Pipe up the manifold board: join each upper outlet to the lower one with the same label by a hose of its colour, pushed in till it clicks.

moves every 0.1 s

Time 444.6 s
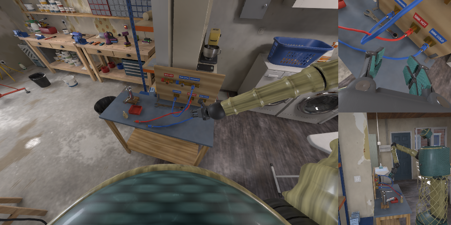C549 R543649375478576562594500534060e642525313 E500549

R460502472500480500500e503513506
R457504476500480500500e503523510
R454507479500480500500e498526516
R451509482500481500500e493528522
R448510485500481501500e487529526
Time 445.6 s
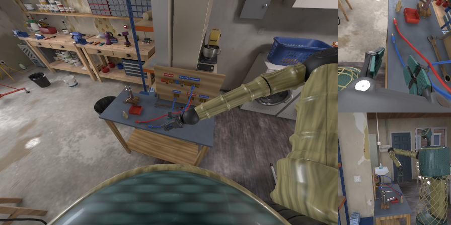C549 R491659359442575531547500588060e626547336 E500549

R453518512500480501500e455503529
R455519517500481500500e449497528
R458519522500482500500
R462518526500482501500
R469516523500485501500
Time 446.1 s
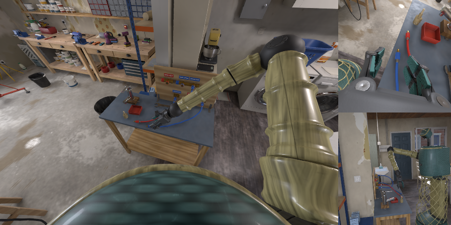C549 R469669369434574509514501599060e595542351 E500549

R477512518500489500500
R487507510500494500500
R495502504501498500500
R499500501
hold
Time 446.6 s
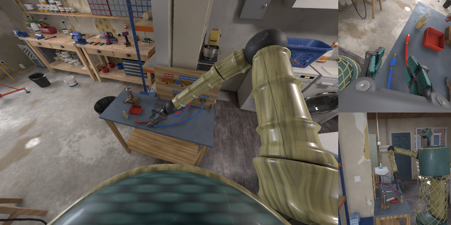C549 R464672373433574504506500600060e581539354 E500549

hold
hold
R497505501500500500490
R494511501500499500476
R492517501
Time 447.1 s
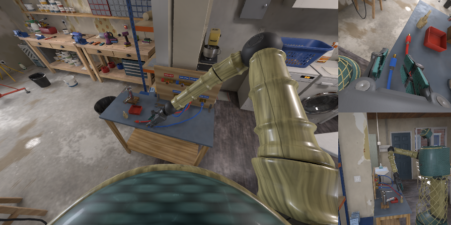C549 R462675374433574503505500600036e579541355 E500549

R491519502500499500490
R492518502
R494516501
R496512500
R498508500500500500494
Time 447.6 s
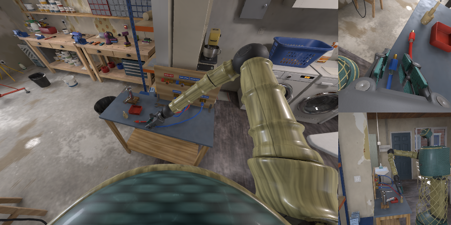C549 R458684374433574503504500600031e576550358 E500549

R499504500
R500502499
hold
R500500500
R500500500500500499472
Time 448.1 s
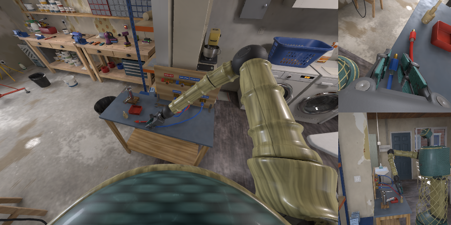C549 R458685374433574503504500600025e576552358 E500549

hold
R499500500500500500500
hold
hold
hold
hold
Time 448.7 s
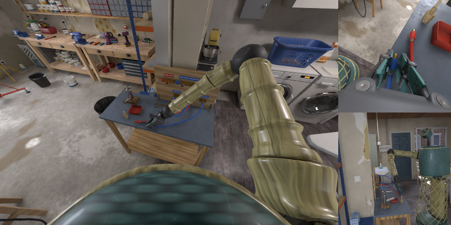C549 R458685374433575503504500600019e576551358 E500549

R500496501500504500500
R502490502500508500500
R503483502500511500500
R504478503500515500500
R504476503500517500500
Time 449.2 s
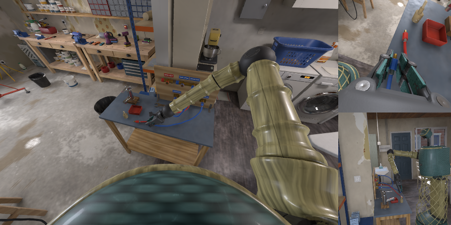C549 R460678376435575514521501598019e585553357 E500549

R505474504501519501500
R505474505501519501500
R505474505500519501500
R505474505500519500500
R506474505500519500500
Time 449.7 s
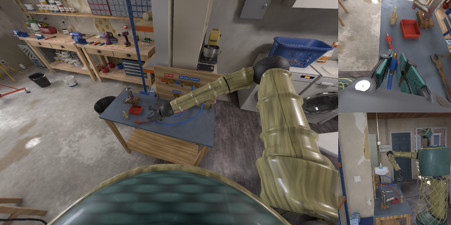C549 R463664378444575536554501584019e599560353 E500549

R509474507500519500500e507501497
R513475509501519500500e507500497
R518477512501519500500e508495496
R522477515500519500500e508492495
R526477517500519500500e512490493
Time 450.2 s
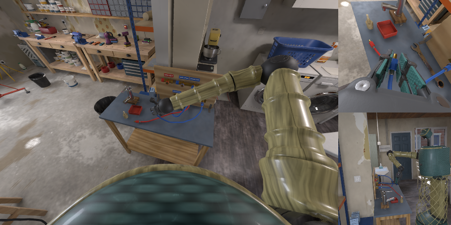C549 R471651384460575553581501559019e605558351 E500549

R531478519500519500500e512489492
R535480521500519500500e514489491
R537479523500520499500e515487491
R538480523500520499500e514488491
R538480524500519499500e512488491
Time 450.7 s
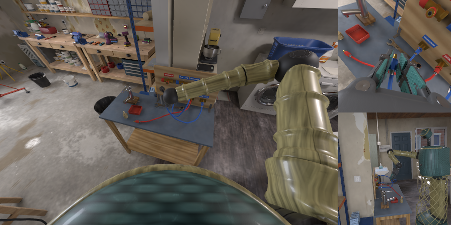C549 R491639396482575564597501526019e613551346 E500549

R538480524500519500500e512489491
R537481524500519500500e510490492
R536482526500519499500e507491494
R534485528500519499500e502493497
R529490530501518499500e499496500
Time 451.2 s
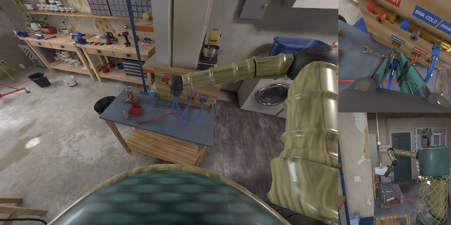C549 R511629410506575566600501490019e618547342 E500549

R523494529501516499500e495499503
R515498525500512500500
R508501519500508500500
R503501510
hold
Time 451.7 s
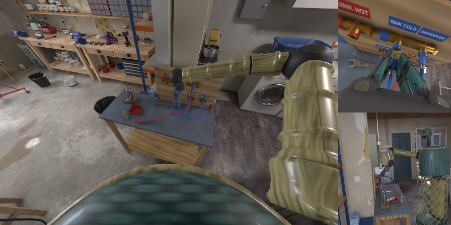C549 R519628422519575564596500471019e615547343 E500549

hold
hold
hold
R501501507
R503503512
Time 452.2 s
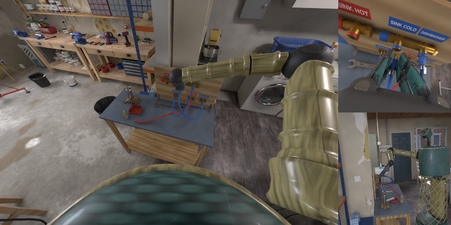C549 R519628423519575564596501471019e615547344 E500549

R503502510e500505501
R502501506
R502500505
R501499505
R501499505
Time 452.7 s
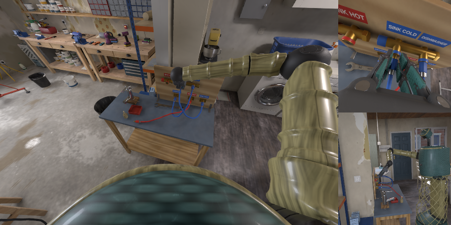C549 R520629427519575564596500471019e614548344 E500549

R501500507
R502500510502500499500
R502500510
R502500510503500500500
R503500512
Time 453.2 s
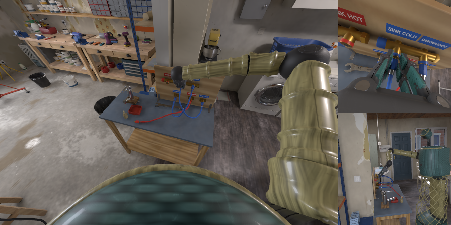C549 R521629430519575563596500471019e614547345 E500549

R503500513e501505501
R504501514504500499500
R504501515
R503501513
R504501514504500499500
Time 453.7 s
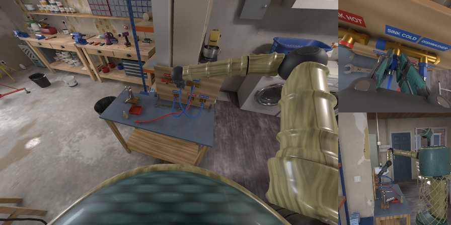C549 R521629431519575564596500471019e614549346 E500549

R504501515
R504501516
R505501517505500499500
hold
R504501516
R502500508503500500500
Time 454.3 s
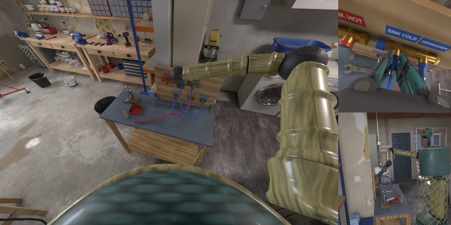C549 R521629431519575564596500472019e614548345 E500549

R500499501501500501500
R499499499500501500500e501501500
hold
hold
hold
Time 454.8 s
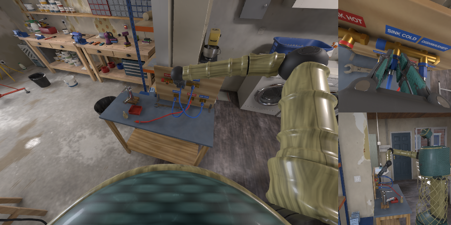C549 R521629430519575564596500471019e614549344 E500549

hold
hold
R499499499
hold
hold
R499499498500500500520
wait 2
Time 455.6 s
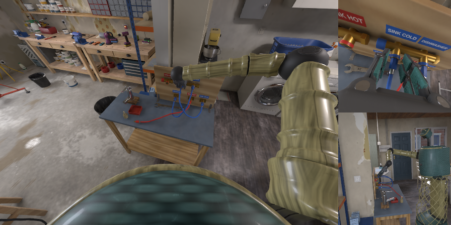C549 R521629430519575564596500472040e614548344 E500549

hold
R498497498500498500512
R497491494500495500500
R494485488501491500509
R489480484502487500500e515492489
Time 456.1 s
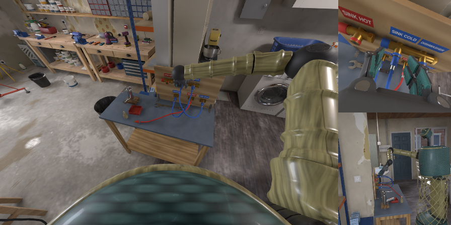C549 R519624426512574566598500481060e617546342 E500549

R483479483502484501500e512493490
R478481484502483501500e510492491
R474484484504482500500e508494493
R472485485505482500500e506497495
R471489487504482501500e504499497
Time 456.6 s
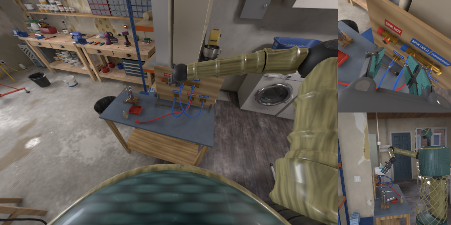C549 R506614417489569571599501514060e622542338 E500549

R470495487503481501500e502501499
R468501486503481500500e499504502
R467508486503481500500
R466514486502481500500
R467520486501481500500e492511508
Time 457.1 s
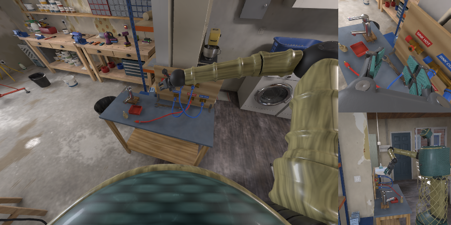C549 R488618409464566566588499548060e620544339 E500549

R466526485500481500500e490514510
R466532484499481499500e486514512
R466535484498481498500e483513513
R466537485498481498500e479511514
R466538485499482499500
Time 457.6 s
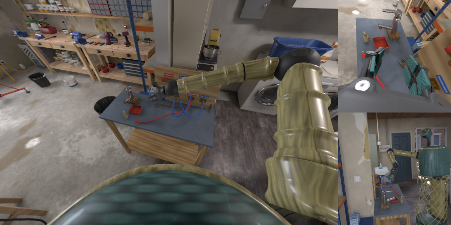C549 R469636401445568549565498576060e611550346 E500549

R466538484499482499500
R466538484498481498500
R466537484498481498500
R466537484498481498500e453490514
R467537484498481498500e441483513
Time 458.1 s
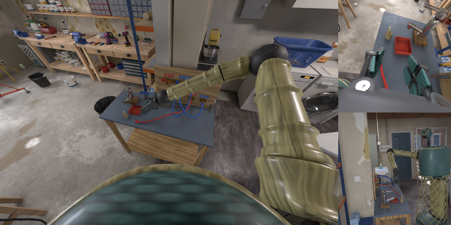C549 R451656392434571525534499594060e591550354 E500549

R468535485499482498500e429473510
R470531486499484498500
R476526488499487498500
R482519492499490498500
R490512495499494499500
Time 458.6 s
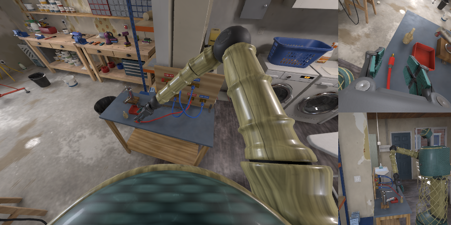C549 R437671386432573506509500600060e553537357 E500549

R496505497
R500501499500499500500
R500500500
hold
R498502500500500499490
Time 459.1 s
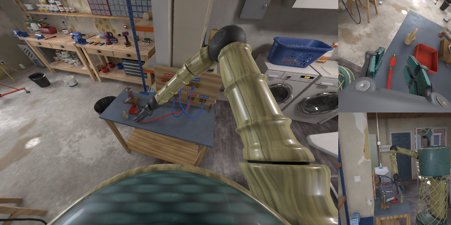C549 R437673385432573505508501600060e549537356 E500549

R496507500
R493512500500500500476
R491517501500499500500
R491519501
R492518501
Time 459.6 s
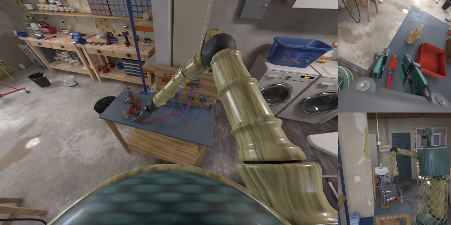C549 R433681385432573504507501600036e544543358 E500549

R495515500
R498510500
R499506500501500500492
R499503500
R500501500
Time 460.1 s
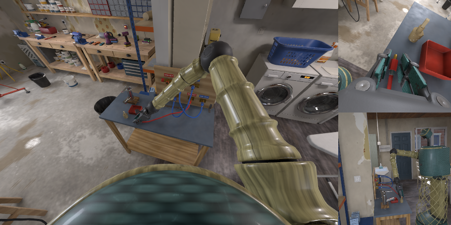C549 R431685386432573505507500600028e544549359 E500549

hold
hold
R499500499500500500472
hold
R500500500
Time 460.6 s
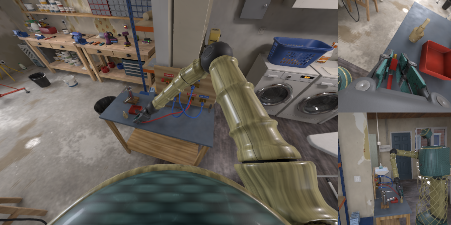C549 R431685385432573505507500600019e544550360 E500549

hold
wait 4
R501500500
hold
hold
hold
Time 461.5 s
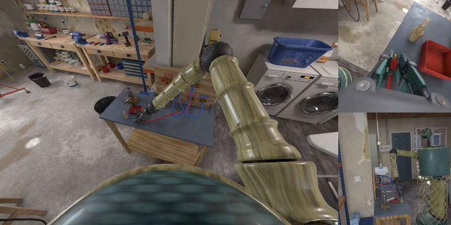C549 R432685386432573505507500600019e544550360 E500549

R503493502500503500500
R506485505500507500500
R511476509499512500500
R514469511499515501500e559517501
R516465512500517501500e564523499
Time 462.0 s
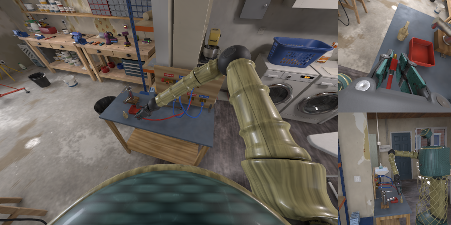C549 R437673390434573517526501596019e563553360 E500549

R518462514501518500500e557520496
R518463514501519500500
R518466513500519501500
R518469514500519501500
R519473514500519500500e520499495
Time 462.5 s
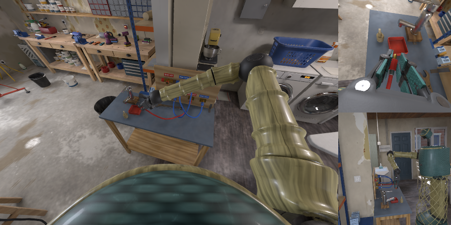C549 R447654398444573540559501581019e585559357 E500549

R520476514500519500500e515500496
R520479513500519500500e511500497
R521482513501519500500e509498497
R522484512501518499500e508496497
R522484513500518499500e504496498
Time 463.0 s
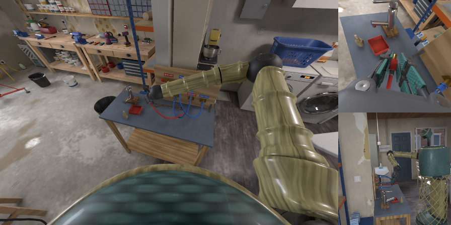C549 R459643405462573557583500555019e592558355 E500549

R523484513500519500500
R523485513500519500500
R522485513500519500500
R522485512500519499500e499492499
R522485512500519499500e499493499
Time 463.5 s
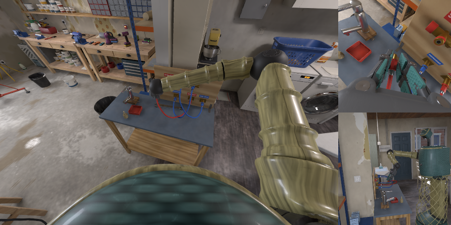C549 R472635412485574566598501522019e594554354 E500549

R522484513500519500500e498492499
R522484514500519500500e495492500
R522487516500519499500e493493501
R521490519500519499500e492496502
R519493522500517499500e492498502
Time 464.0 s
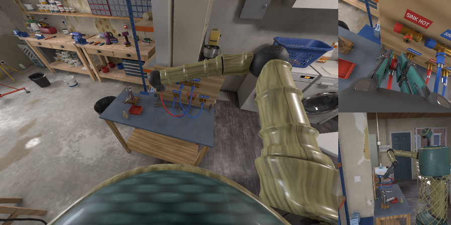C549 R484628422509574567599501486019e592551354 E500549

R516496524501515500500e490500503
R512499522501511500500e491502503
R507501517500507500500e492503503
R503502509500504499500e495503502
hold
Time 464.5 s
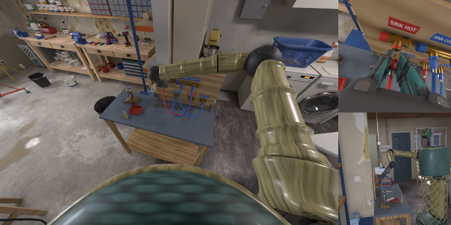C549 R489628431520573565596500471019e588552356 E500549

hold
R500499499
R500499501
R501500505500501500500
R503501509500502500500
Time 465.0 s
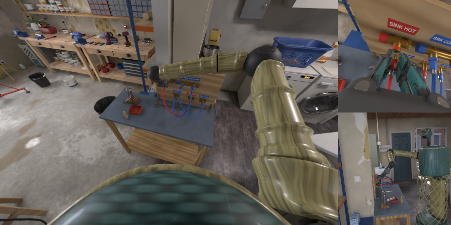C549 R489628432520573565595500470019e587552356 E500549

R503501509
R502500507
R501499504
R501499504
R501499506
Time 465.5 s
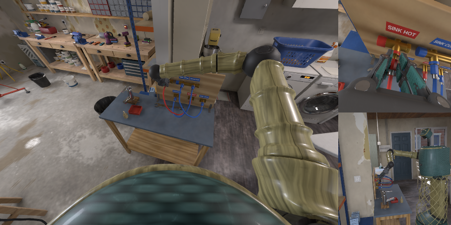C549 R490629436521574564595500470019e587552356 E500549

R503499507e500505501
R503499509502500500500
R504499510503500500500
R504499510503501499500
R504499510503501499500
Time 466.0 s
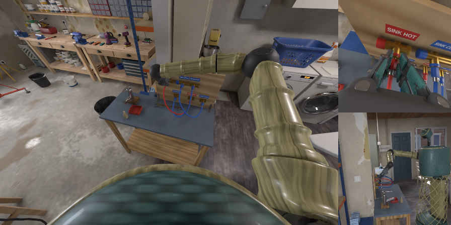C549 R491629438521574564595500469019e587553357 E500549

R504499512
R505500513504500499500
R505500514
R505500515
R506500516
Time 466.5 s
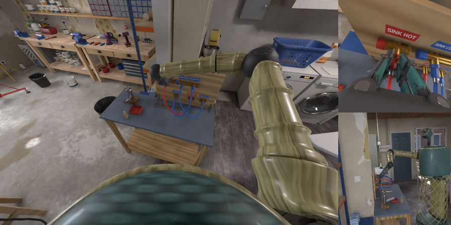C549 R491629439521573565595500469019e586553357 E500549

R506500517505500499500
R506500516
R506500516
hold
R505500514
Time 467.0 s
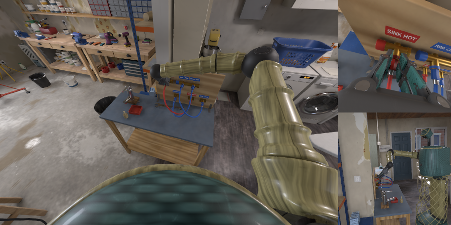C549 R491629440521573565595500470019e586553357 E500549

R503499507502501500500e502502500
R501498500500501501500e502502500
R501498498
hold
hold
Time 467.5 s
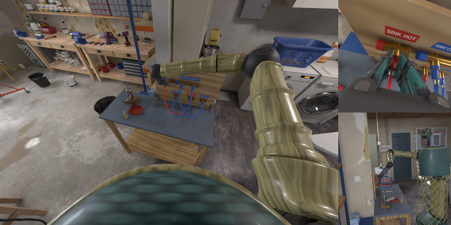C549 R491629438520573565595501470019e587553356 E500549

R501498498500501500520
hold
R500498498
hold
R498497498500500499511
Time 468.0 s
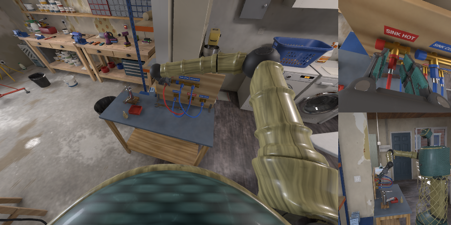C549 R491628438521573565595501469043e587553356 E500549

R497492493
R495485485500500500509
R493479479e503489497
R492475474e503487496
R491473470e502482495
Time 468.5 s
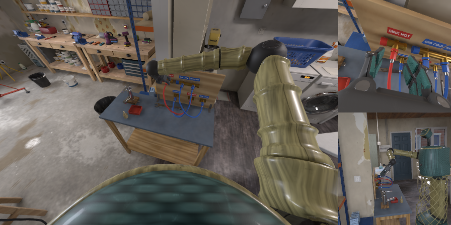C549 R488618427521573565595500469060e588547355 E500549

R490474470e500481495
R491477472e499485496
R492484477e500489497
R495488485e499492498
R497493492
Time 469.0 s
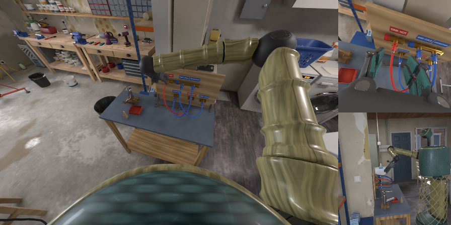C549 R484608415521573565595500469060e588539353 E500549

hold
hold
R500500500
hold
hold
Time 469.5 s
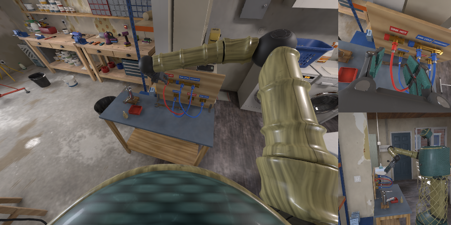C549 R484608415521573565595500469060e587539352 E500549

hold
hold
hold
hold
hold
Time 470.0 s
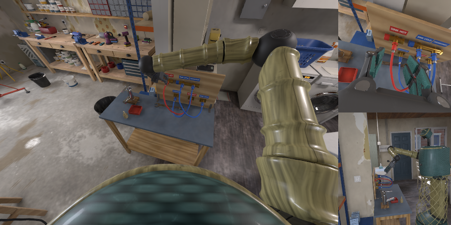C549 R484608415521573565595500469060e587539352 E500549

done
